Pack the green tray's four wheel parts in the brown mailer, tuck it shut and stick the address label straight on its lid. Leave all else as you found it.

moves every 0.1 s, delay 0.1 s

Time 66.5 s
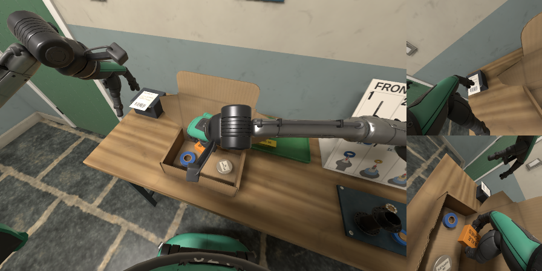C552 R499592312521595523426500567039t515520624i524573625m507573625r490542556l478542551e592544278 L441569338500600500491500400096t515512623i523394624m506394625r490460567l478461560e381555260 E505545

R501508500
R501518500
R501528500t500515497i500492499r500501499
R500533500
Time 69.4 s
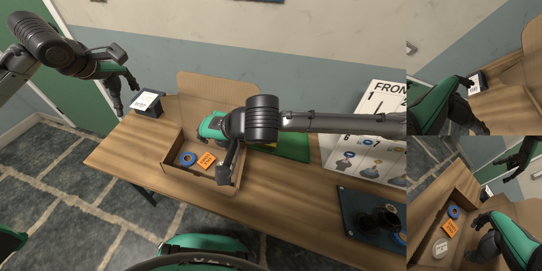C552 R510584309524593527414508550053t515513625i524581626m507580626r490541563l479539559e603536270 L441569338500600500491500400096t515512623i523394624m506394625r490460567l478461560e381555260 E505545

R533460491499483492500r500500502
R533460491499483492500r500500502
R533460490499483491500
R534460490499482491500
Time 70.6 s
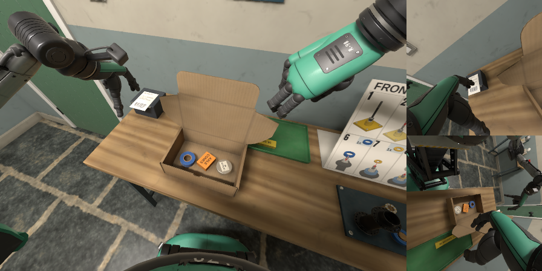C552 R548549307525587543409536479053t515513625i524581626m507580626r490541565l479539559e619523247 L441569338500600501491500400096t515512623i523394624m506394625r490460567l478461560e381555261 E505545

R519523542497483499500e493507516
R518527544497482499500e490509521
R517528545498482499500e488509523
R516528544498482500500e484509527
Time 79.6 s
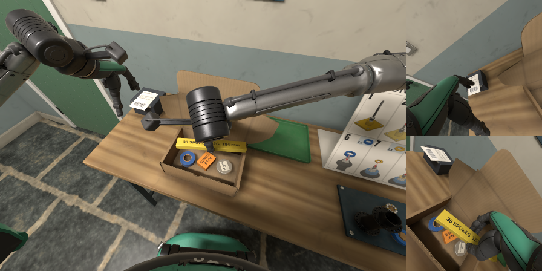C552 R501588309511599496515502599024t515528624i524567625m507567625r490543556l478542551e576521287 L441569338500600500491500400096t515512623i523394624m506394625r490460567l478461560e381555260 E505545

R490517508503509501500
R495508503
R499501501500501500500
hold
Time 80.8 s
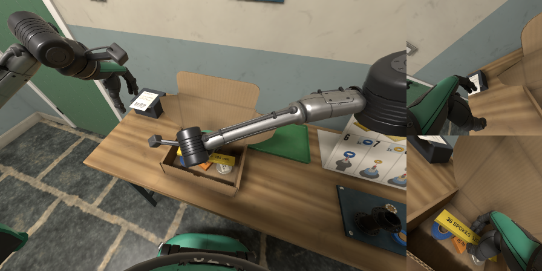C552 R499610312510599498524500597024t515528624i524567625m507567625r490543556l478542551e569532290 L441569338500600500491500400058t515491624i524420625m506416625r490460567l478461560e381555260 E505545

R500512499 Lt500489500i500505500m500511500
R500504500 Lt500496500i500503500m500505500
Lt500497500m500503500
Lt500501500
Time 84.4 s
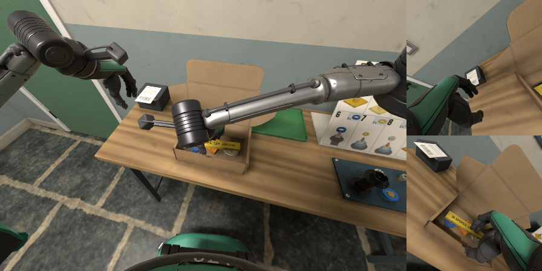C552 R499591312510599498524500597038t515520625i524573625m507573626r490541566l479539560e571523289 L441569338500600500491500400038t515480624i523427625m506427625r490460566l479461560e381555260 E505545

B461538472
B462537473
B464534475
B467531477
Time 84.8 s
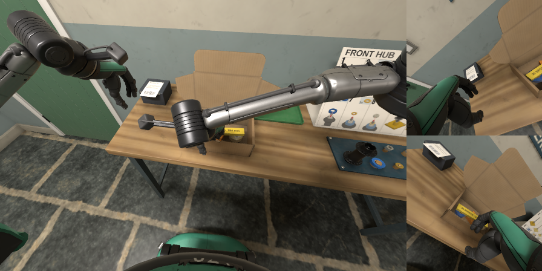C552 R499591312510599498524499597038t515520625i524573625m507573626r490541566l479539560e572523290 L441569338500600501491501400038t515480624i523427625m506427625r490460566l479461560e381555261 E505545

B471527479
B476523482
B481518487
B487512491
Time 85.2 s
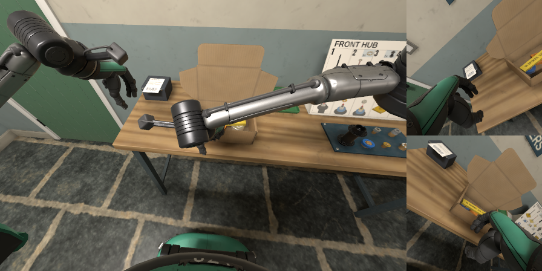C552 R499591312511599498524499597038t515520625i524573625m507573626r490541566l479539560e572523289 L441569338500600501491501400038t515480624i523427625m506427625r490460566l479461560e381555261 E505545

B494506496
hold
hold
hold
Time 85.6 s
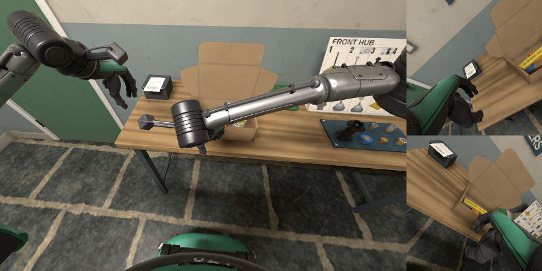C552 R499591311510599498524500597038t515520625i524573625m507573626r490541566l479539560e571523289 L441569338500600500491500400038t515480624i523427625m506427625r490460566l479461560e381555260 E505545

hold
hold
R509495507501501502500 L509495504504500499500
R519491516502501504500 L519491510507500499500
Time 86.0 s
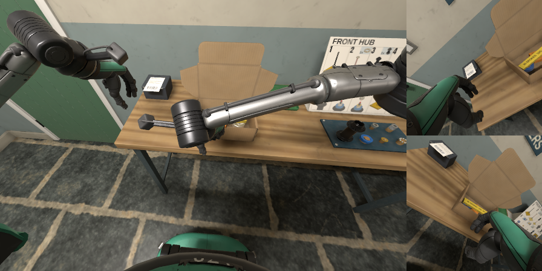C552 R500591312510600498524499597038t515520625i524573625m507573626r490541566l479539560e573523289 L442568339500600502491502400038t515480624i523427625m506427625r490460566l479461560e382555261 E505545

R529487524503502506500 L527487514510501499500
R533485527503502507500 L531485516511501499500
R537482530504502508500 L534482518511500499500
R539480532504502508500e541494475 L537480520510500499500
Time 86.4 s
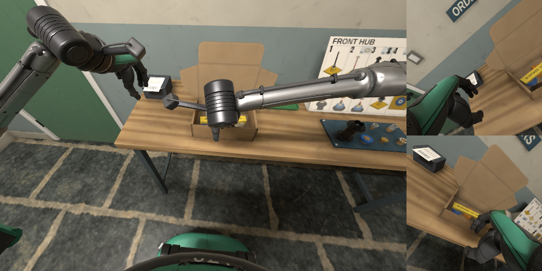C552 R512585323500600502527498596038t515520625i524573625m507573626r490541566l479539560e589521282 L454562345502599516491516402038t515480624i523427625m506427625r490460566l479461560e389559270 E505545

R542480534504503509500e540495472 L539478522508500499500
R543479534505503510500e537497470 L541478523506501499500
R543479532505502511500 L540478524504501499500
R543478531506502512500 L540478524
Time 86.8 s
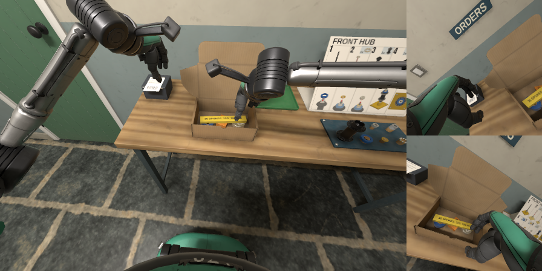C552 R529576337487599508530496595038t515520625i524573625m507573626r490541566l479539560e604520269 L471553355503597525490525404038t515480624i523427625m506427625r490460566l479461560e404559283 E505545

R544478530506502513500 L540479524502500500500
R545478530506502514500 L540480524503500500500
R545477530507501515500 L540482524504501500500
R545479529507501516500 L541484525505501499500
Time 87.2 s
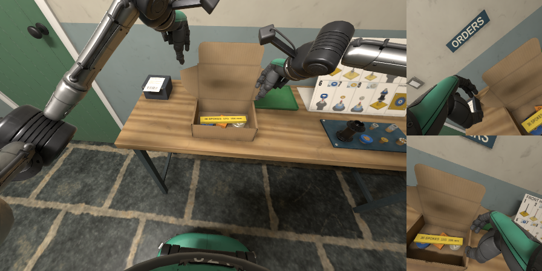C552 R546567349468593517533495594038t515520625i524573625m507573626r490541566l479539560e614523257 L487545365503596527490528404038t515480624i523427625m506427625r490460566l479461560e420553294 E505545

R544483530506502516500e511502481 L541486525506500499500
R542488531505502516500e506502489 L540488525507500499500
R537493531504502514500 L537490523507500499500
R532499529503502513500 L533492521506500499500
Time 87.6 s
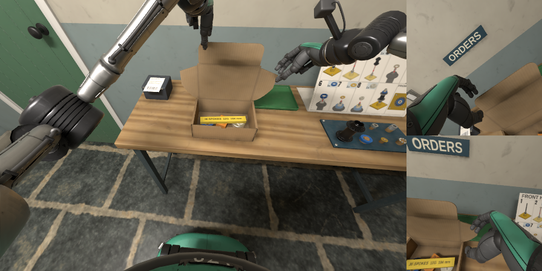C552 R562562362449583523536496593038t515520625i524573625m507573626r490541566l479539560e617525251 L504540375504594535489535407038t515480624i523427625m506427625r490460566l479461560e435548299 E505545

R525505526502502512500 L528493518506500499500
R520509522501502510500 L523494515505500499500
R511506514501501506500 L513497509
hold
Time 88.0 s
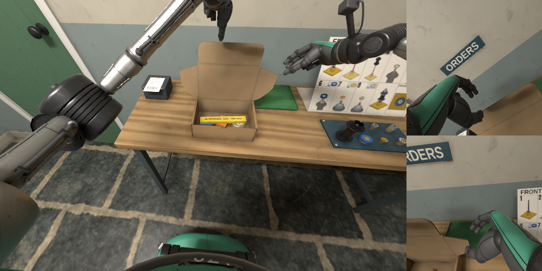C552 R570564371438574525538500593038t515520625i524573625m507573626r490541566l479539560e616528254 L514537381504591540490541409038t515480624i523427625m506427625r490460566l479461560e444544300 E505545

R499500500500500500500 L499500500
hold
R500499499
L500501499501500500500t500498500i500502500m500502500
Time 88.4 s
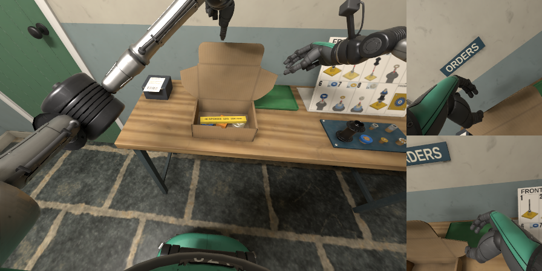C552 R570564371438574525538500593038t515520625i524573625m507573626r490541566l479539560e616528254 L514537381505591541490541409038t515480624i523427625m506427625r490460566l479461560e444544300 E505545

L499507496t500495500i500504500m500504500e493504500
L498515494501500500500m500505500
L498523494501500500500t500496500i500504500m500505500
L499526496t500497500i500504500m500505500
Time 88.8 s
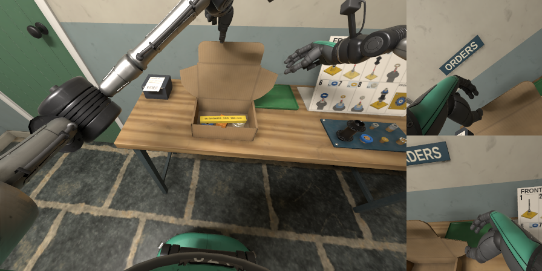C552 R570564371438574525538500593038t515520625i524573625m507573626r490541566l479539560e616528254 L513542379505591542490542410028t515475624i523431625m506432625r490460566l479461560e441548299 E505545

L499525498t500497500i500504500m500505500
L500520499t500497500i500504500m500505500
L500511499501500500500t500497500i500504500m500505500
Lt500497500i500504500m500505500
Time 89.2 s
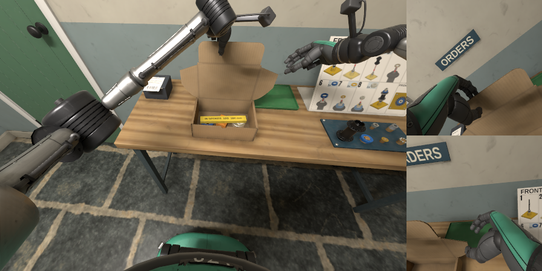C552 R570564371438574525538500593038t515520625i524573625m507573626r490541566l479539560e616528254 L513551379505590543490543410019t516471624i524436625m506438625r490460566l479461560e439553298 E505545

L500500499501500500500t499496500i500504500m500505500
L500501499501500500500i500504500m500505500
L500501499502500500500t500496500i500504500m500505500
Lt500496500i500504500m500505500
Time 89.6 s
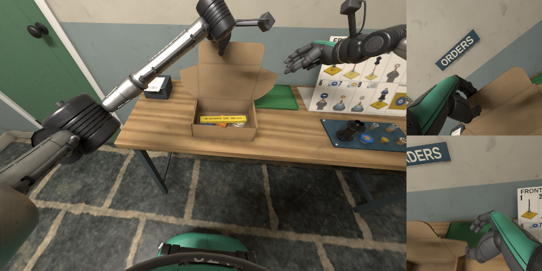C552 R570564371438574525538500593038t515520625i524573625m507573626r490541566l479539560e616528254 L513551378505589545490545411009t515467624i524441625m506444625r490460566l479461560e438553297 E505545

L500501499501500499500t500496500i500504500m500505500
L500501498502500499500t500496500i500505500
L499501494506500499500t500500501i500505500m500500499
L499502489509500500500t501500500m500502499
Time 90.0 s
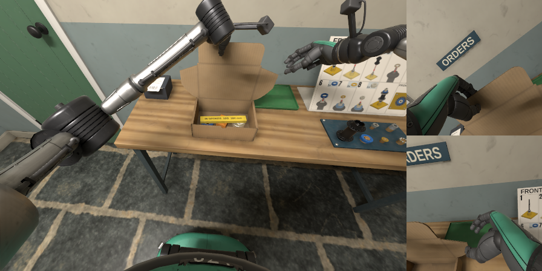C552 R570564371438574525538500593038t515520625i524573625m507573626r490541566l479539560e616528254 L513551378506587548491549413002t515464625i524446626m506447626r490460566l479461560e437555297 E505545

L498504486513500499500t501489496i499504498m500506497r500500499l500500499
L498506484516500499500t502478491i498508496m499511495r500500497l500500497e481516490
L498508484518500498500t503472487i497511494m499514492e481517489
L498509486518500498500t503474488r500500497l501500497
